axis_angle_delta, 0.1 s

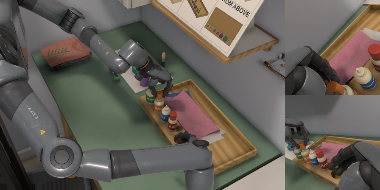R 527 -326 142, -42 67 -61, 85 52 -1, 53, tips 17 12 124, 27 81 125, 6 81 125, -13 40 67. L 566 -70 131, -3 -3 -100, -100 5 3, 15, tips 17 -29 123, 25 -60 125, 6 -60 124, -14 -43 56. Camera 261 -930 991, 19 70 -69, 96 -27 -1

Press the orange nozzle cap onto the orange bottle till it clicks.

right position: 0.0 0.0 0.0; gripper: 5.3; thumb: 0.0 0.0 0.0; index: 0.0 0.0 0.0; middle: 0.0 0.0 0.0; ring: 0.0 0.0 -0.1
left position: -0.1 0.0 -0.5; gripper: 0.0; thumb: 0.3 -2.4 -0.9; index: -0.1 1.4 -0.5; middle: 0.0 1.2 -0.5; ring: 0.0 0.0 0.0
